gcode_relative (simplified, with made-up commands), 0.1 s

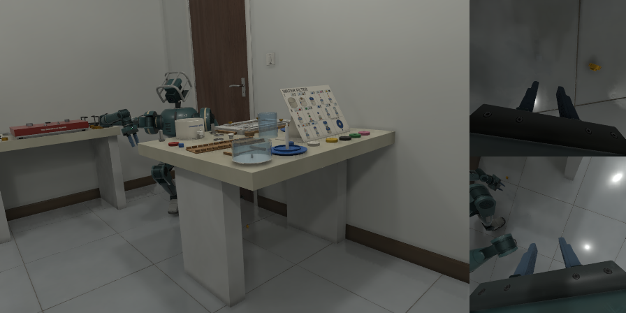R 431 -215 690, 8 29 -95, 96 -27 0, 44. L 206 395 61, 11 5 -99, 91 39 12, 36. Base. Camera 2524 551 1055, -97 -6 -22, -4 100 -6

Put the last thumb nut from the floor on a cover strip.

M100 (base) 4.6 9.2 -0.2
